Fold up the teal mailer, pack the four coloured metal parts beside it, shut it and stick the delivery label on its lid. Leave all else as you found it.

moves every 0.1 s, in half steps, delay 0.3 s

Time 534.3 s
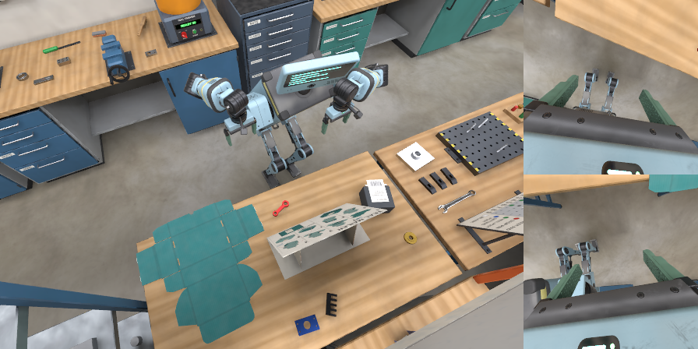C560 R467721425500600499413500450110e418694478 L570727440500600500413500451110e622701491

hold
R500498500 L500498500
R500490502e493498492 L500490500e499502494
R500480502e490492488 L500480502e500498490
R500472500e490480490 L498472502e498488491
R500464500e491472492 L500464500e495480493
R498456500e493466492 L500456502e493474494
R500450500e497462493 L500448500e491468496
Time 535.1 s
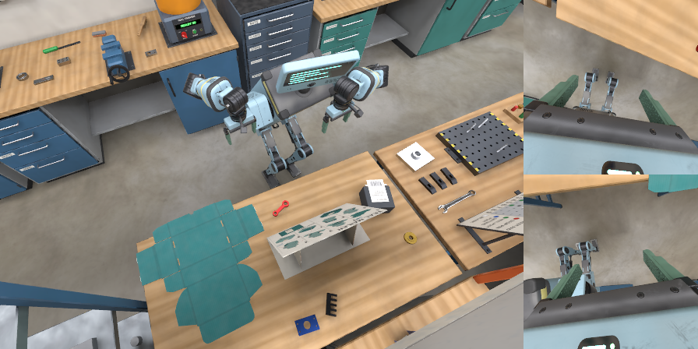C560 R467719425500600499413500450110e417693477 L570725441500600499413500451110e622701490

R500450500498500500500e499462496 L500450500e490466498
R500456500e498464498 L500456500498500500500e492466500
R500462502e497466497 L500464500e496468501
R500462502e497464497 L500462500e495464503
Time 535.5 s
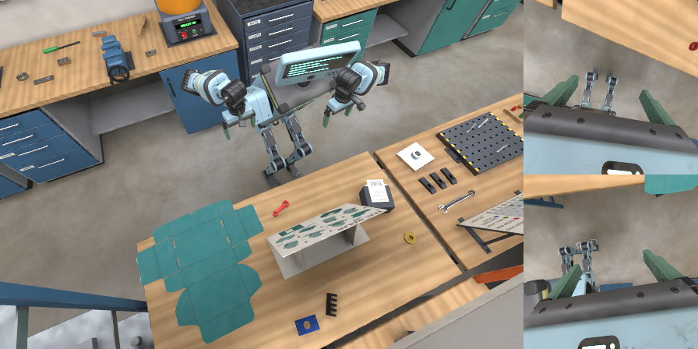C560 R466709426500600499413499450110e416686475 L570715441500600500413500450110e620695489

R500460500e498462498 L500458500e493460505
R500460500e498462498 L500460500e493460505
R500460500e498462500 L500458500e493458505
R500460500e498462500 L500460500e495458505
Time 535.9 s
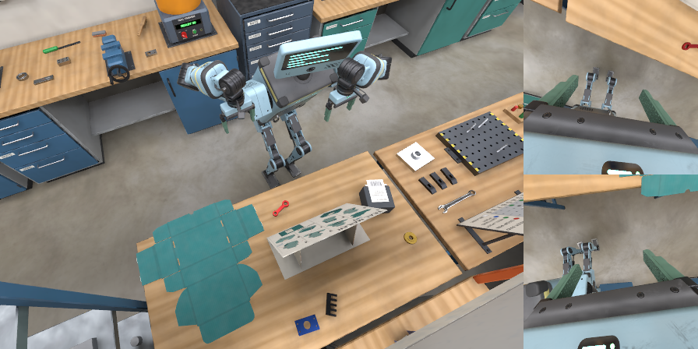C560 R466700426500600498413499450110e416678474 L570705441500600499413499451110e619687489

R500460500e498462500 L500462502e495460505
R500462500e498462502 L500462502e495462505
R500460500e498460502 L500458500e492458507
R500460500e496460501 L500458500498500498500e492458507
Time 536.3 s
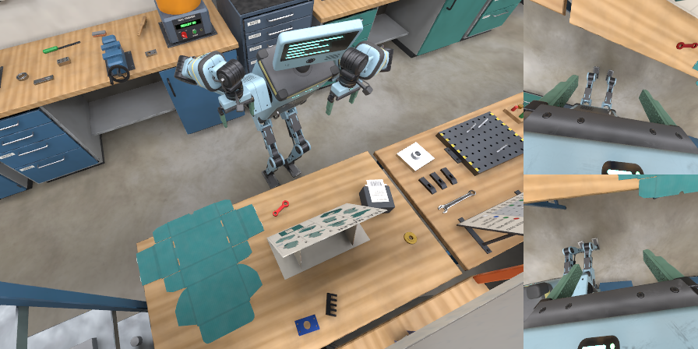C560 R466690426500600498413499450110e416669474 L569696441500600499413499451110e617678490

R498458502498500498500e496458501 L500456502e492456507
R500456502e495456503 L498456502e492456509
R500458502e498454502 L498458502e492458509
R500460502e498454502 L500460500e492460509
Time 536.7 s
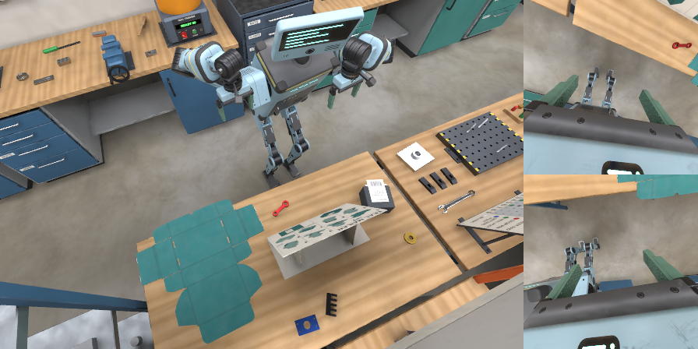C560 R466681426500600498413499450110e415660474 L570687441501600498413500450110e616669492

R500462502e495454503 L502460500e492460509
R500458500e497450503 L500456502e489456512
R498460500e497450503 L500458502e487458512
R498460500e497450503 L500460500e487460512
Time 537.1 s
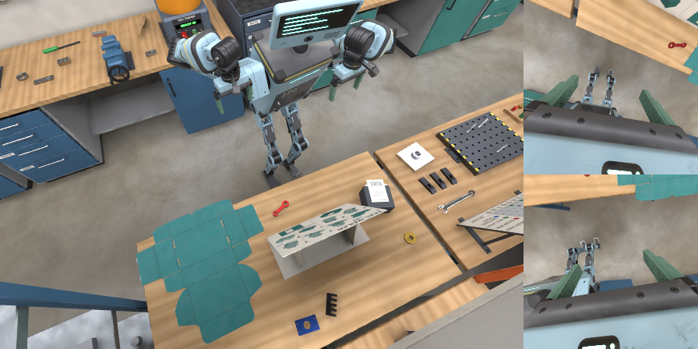C560 R466672426501600497413500450110e414650475 L569677441501600498413500450110e614659493

R500462500e497450503 L500464498e483462513
R502466498e499450504 L500470498e483464515
R503476497502500500500e500454502 L503478497502500500500e482468517
R503488495e500468498 L503488495e483480513
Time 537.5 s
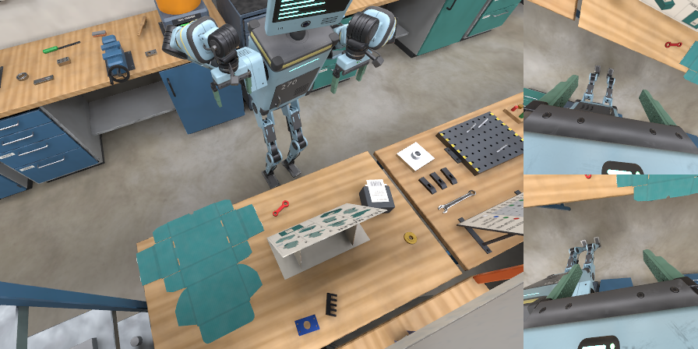C560 R466663427501600497413500450110e414639475 L569668442501600498413500451110e611650496

R503498495502500502500e502486492 L503500495502500502500e491494504
R501502494 L503506495
L502500498
hold
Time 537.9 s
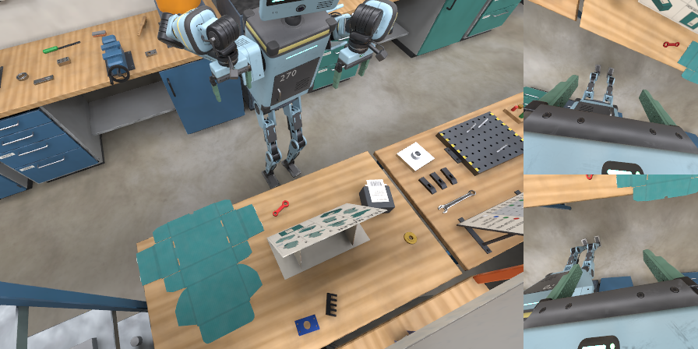C560 R466657426501600498413500450110e414629476 L569663441501600499413500451110e607643499

hold
hold
E509510
E530534
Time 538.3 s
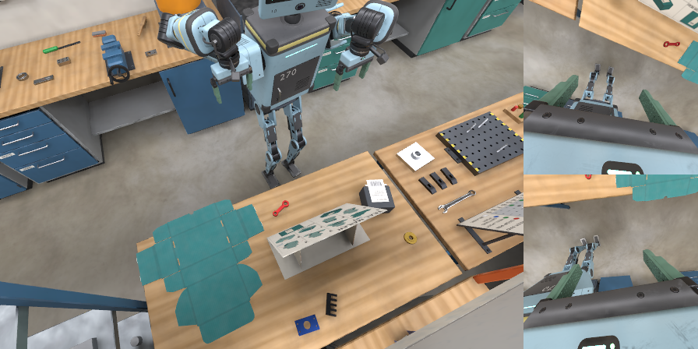C560 R467658425500600499413499450110e414629475 L570664440500600500413500451110e607644499

E554561
E566576
E558567
hold
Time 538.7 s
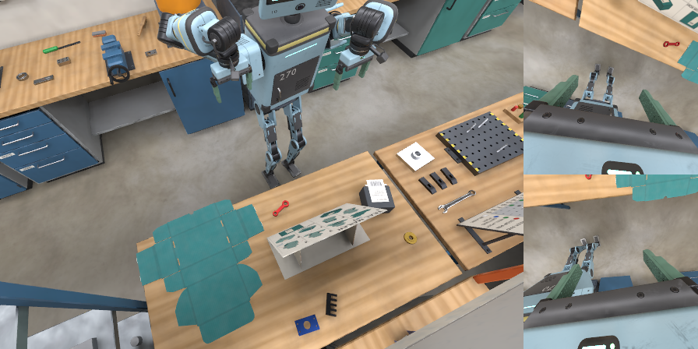C560 R467658425500600499413499450110e414629475 L570664440500600500413500451110e607644499

hold
hold
hold
hold
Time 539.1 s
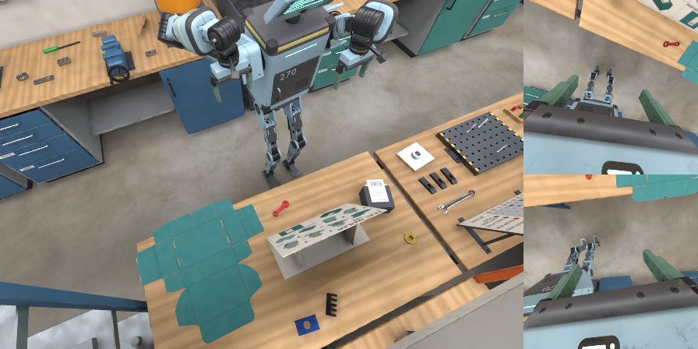C560 R467658425500600499413499450110e414629475 L570664440500600499413500451110e607644499

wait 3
L498500499500498500500
L495500497496494502500
L492500493494492506500
L490498490493488508500e505492507
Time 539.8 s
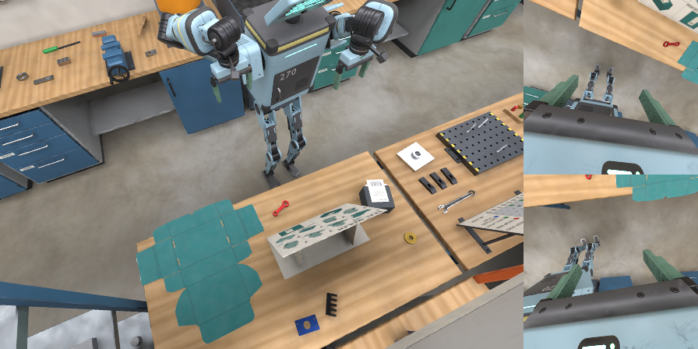C560 R467657425500600499413499450110e414629475 L570663440500600499413500451110e607644499

L486500488491482508500e507488511
L483498486489478512500e511488513
L479496484487474515500e512484516
L478498483486470520500e518488517
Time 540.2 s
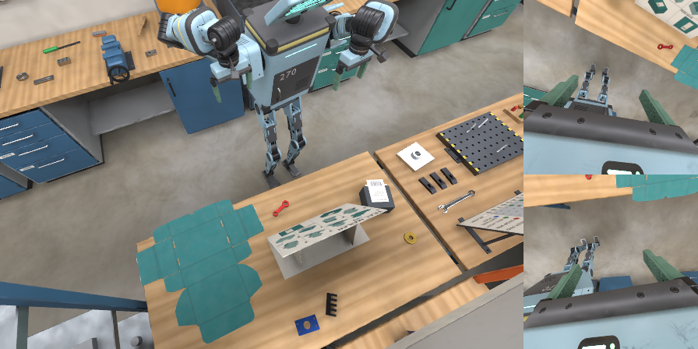C560 R467657425500600499413499450110e414629475 L568664439496600496417495445110e608643500

L474496481487468523500e517488519
L475494479489464528500e517486519
L473490478489460531500e518484524
L472488480491456536500e522484526
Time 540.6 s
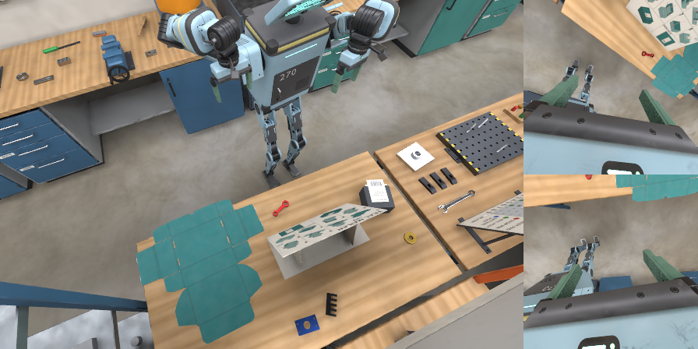C560 R467657425500600499413499450110e414629475 L564663435487598485430480431110e610640503

L474488481493454540500e522484526
L478482478496452544500e523486529
L481480477497450549500e523484532
L487476479501450554500e524484534
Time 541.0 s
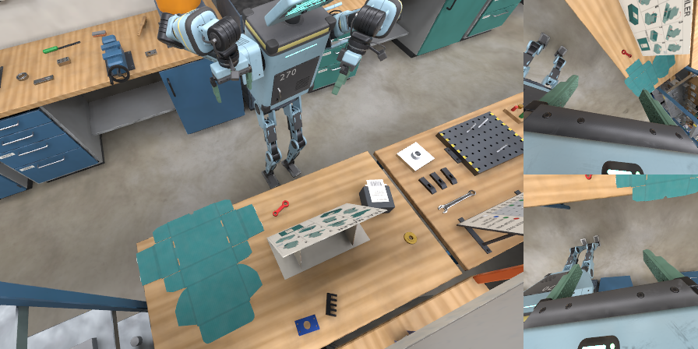C560 R467658425500600499413499450110e414629475 L558662431471591471461461416110e614637508

L494472478504448558500e522484533
L499468478505448560500e525486537
L507468479507450564500e523486536
L519464479509450565500e523488536
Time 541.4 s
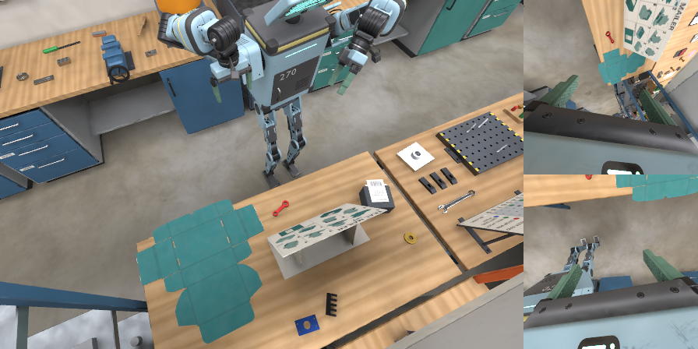C560 R467657425500600499413499450110e414629475 L554658426454577456511456411110e619634514

L528462479508450567500e521488535
L534462480510452568500e521490535
L545462482510454570500e518490533
L554464482509458569500
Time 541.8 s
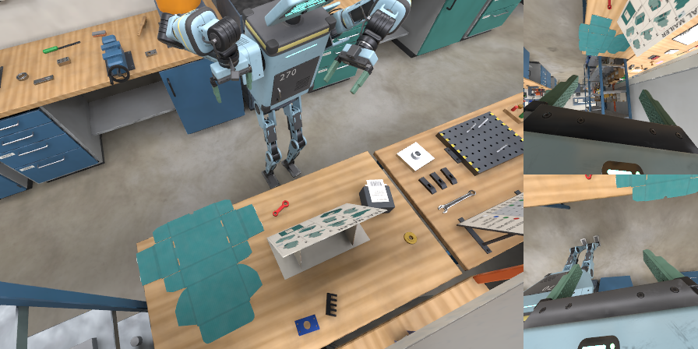C560 R467658425500600499413499450110e414630475 L555650421443555439561479424110e624630522

L562468485506460566500
L566472489504462565500
L567472495504464562500
L568476498504468558500
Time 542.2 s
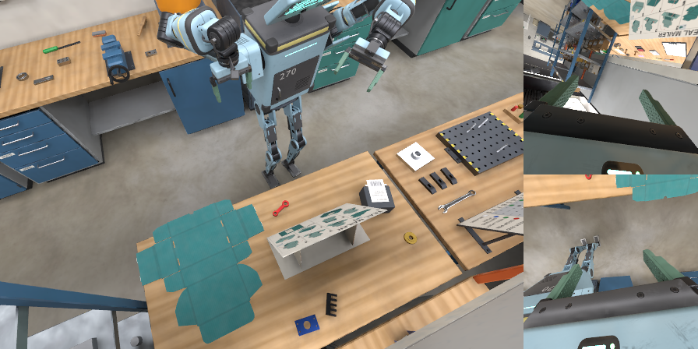C560 R467657425500600499413499450110e414629475 L565642417445529422583524450110e628628530

L567480499501472554500
L566484501498474547500
L560488504497478542500e508498523
L552490506498482536500
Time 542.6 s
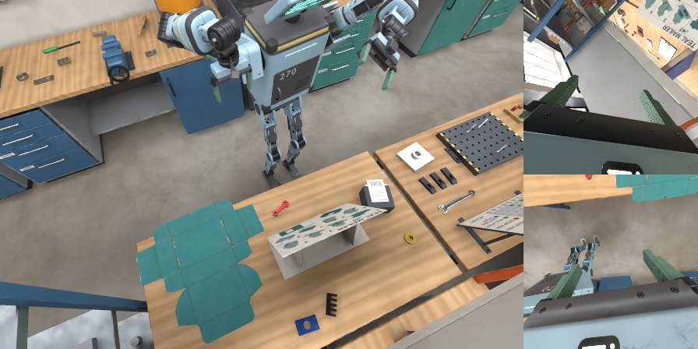C560 R467657425500600499413499450110e414629475 L580636415459509409573564474110e631627537

L543494506499484530500
L531490506497488521500
L524498502498492515500
L516502500500496509500
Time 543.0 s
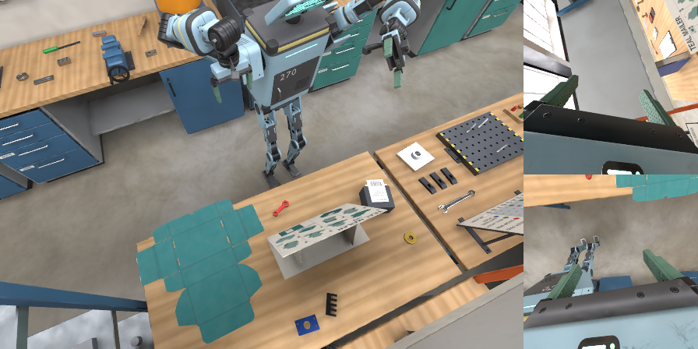C560 R467658425500600499413499450110e414630475 L593634416474497404551584484110e633628542

L506500501500498504500
hold
hold
hold
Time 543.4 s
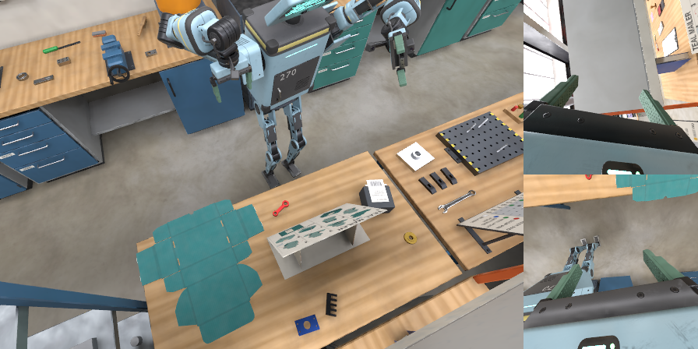C560 R467657425500600499413499450110e414629475 L599632417481493402541590486110e635628543

hold
R498502499501502498500
R494504499501504498500
R486510497500506496500
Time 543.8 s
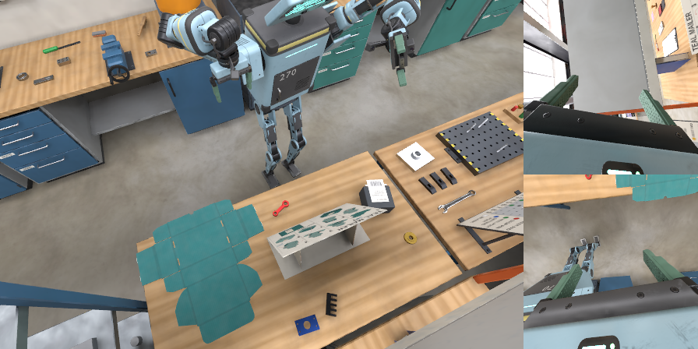C560 R467657425500600499413499450110e414629475 L599632417481493402540590486110e635628544

R477516496500510493500
R469524494501514489500
R467530490502516488500
R467538490504518489500
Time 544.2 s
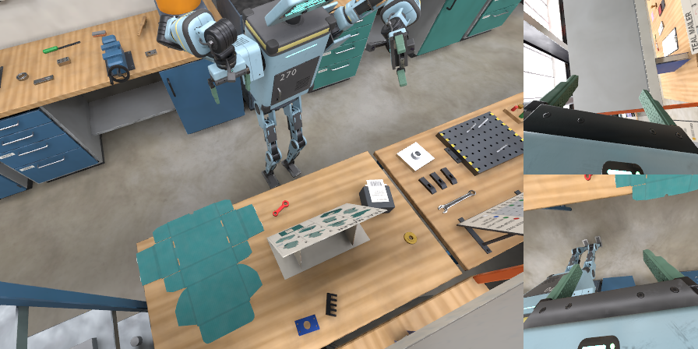C560 R465659425503600499411502454110e412631475 L599632417481493402540590486110e635628544

R471546490505518487500
R476554489507518483500
R486560488507518483500
R498566487509516484500e472580477
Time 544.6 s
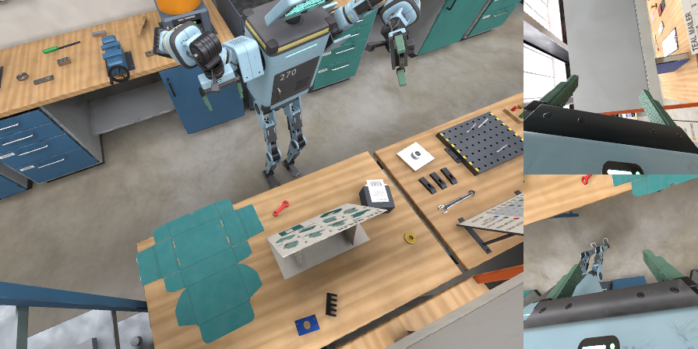C560 R457666423512599500407511466110e404641475 L599632417481493402540590486110e635628544

R512568486509512484500e479588467
R528568488509508484500e490586462 Le493494500
R543566490511506485500e501584454
R558558492509502489500e510578450
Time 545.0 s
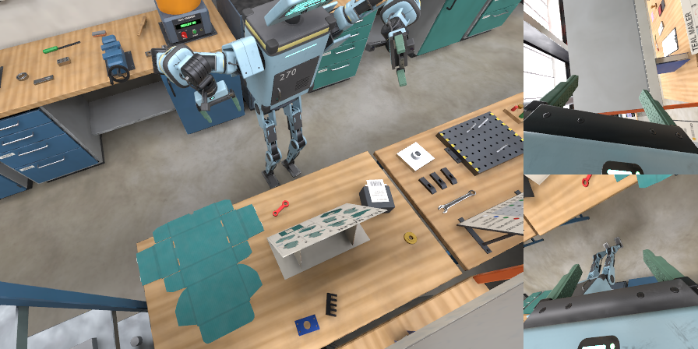C560 R455680420525597504406526479110e397657472 L599632417481493402540590486110e635628544

R572554495508498491500e523572439
R582544498506496494500
R586534503505494496500e540548438
R587530508502492497500e544536442 L500500500
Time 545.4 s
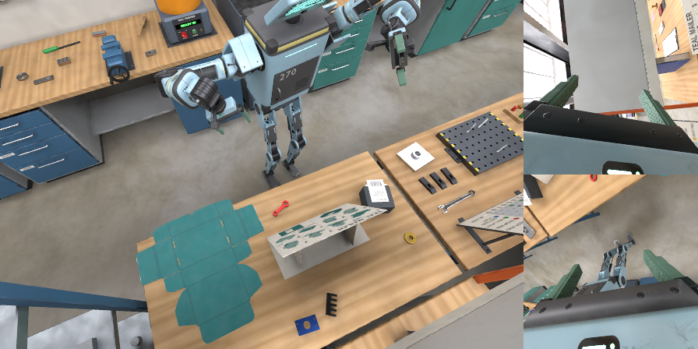C560 R465695418535593510408536484110e397675462 L599632417481493402540590486110e634627544

R585518512498492499500e548526444
R581512516497492501500e550518448
R575510518497490501500e550510453
R566504517496490502500e543502460
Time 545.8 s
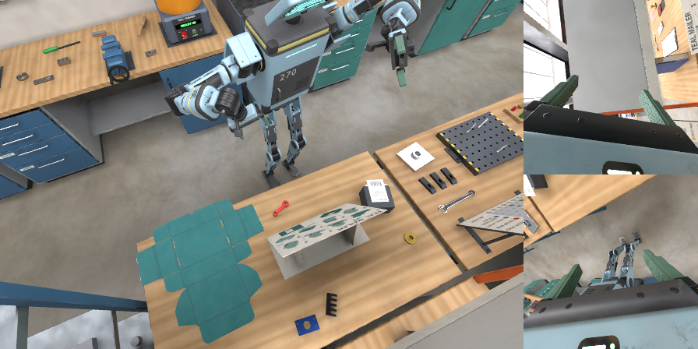C560 R484702418537592514410539480110e405687449 L599632417481493402540590486110e634627544

R557504517495492501500e543498465
R547500515495494501500e536496472
R536500514496496502500e528494479
R525500512496496502500e520494486
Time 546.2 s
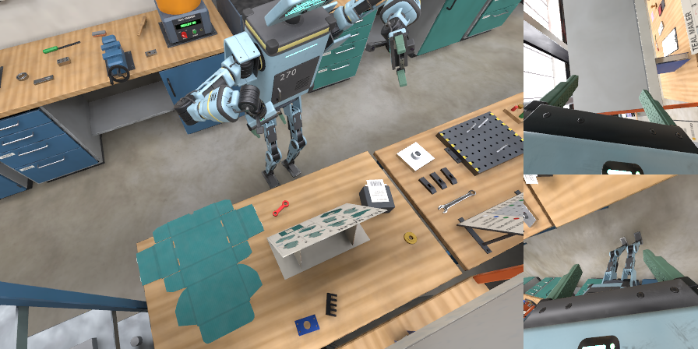C560 R500704422534593514411537473110e416689438 L599633417481493402540590486110e634627544

R515500506
hold
hold
hold
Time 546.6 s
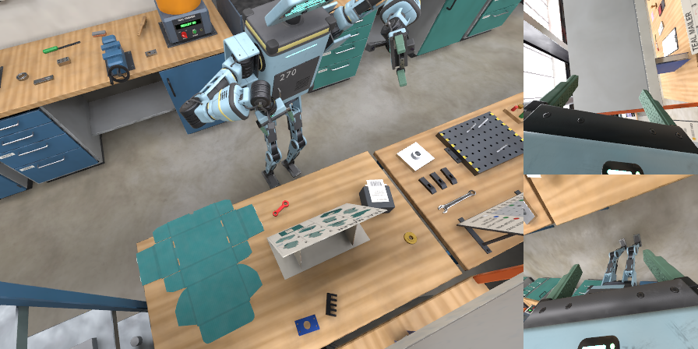C560 R508704425532594512411535469110e423688433 L599632417481493402540590486110e634627544

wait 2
B500499500
B500497500
B501494499
B501492499
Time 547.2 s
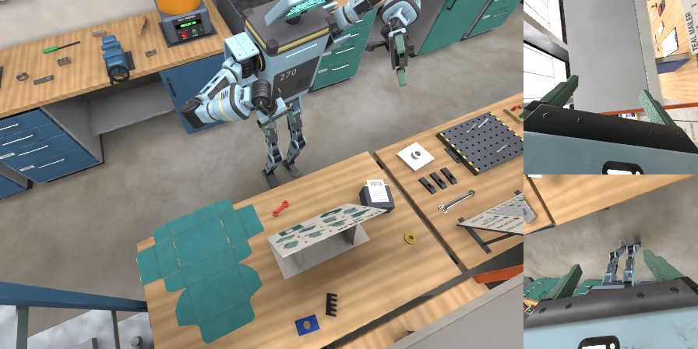C560 R508703425533594512411535469110e424688432 L599632417481493402540590486110e634627544

B501490499
B501489499
B502487499
B502485498
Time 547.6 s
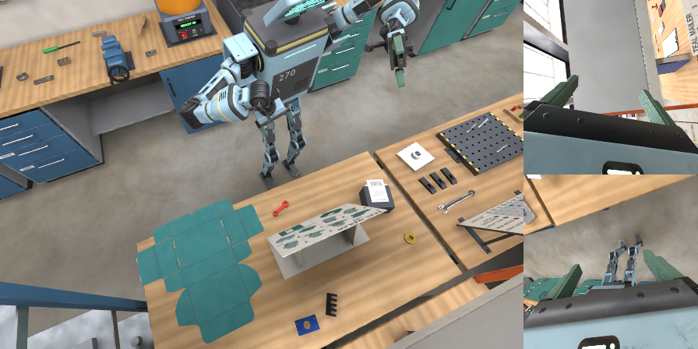C560 R506703423533594512411535469110e422688431 L597632415481493402540590486110e632627542

B502483498
R498502499 B502482498
B502480498
B502478498
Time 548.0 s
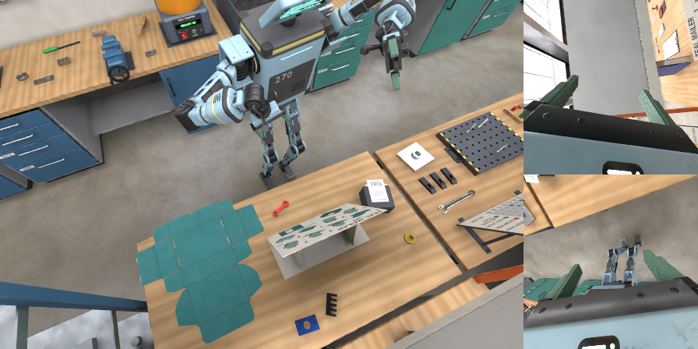C560 R501703420533594512411535470110e417688428 L592632412481493402540590486110e627627538

B503477498
B503475497
B503473497
B503471497
